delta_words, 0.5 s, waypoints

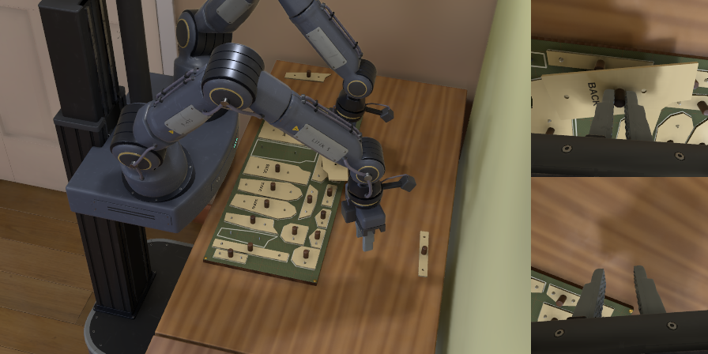R 212 1188 1079, 8 100 2, 25 0 -97, 30. L 176 1219 1391, -17 99 4, -23 0 -97, 11. Base. Camera 1294, 0 68 73, 100 0 0

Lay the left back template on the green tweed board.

R right 82 down 8 away 27 tipaway 1 cw 5 tipright 2 L left 67 away 40 ccw 44 close 11 B500500500
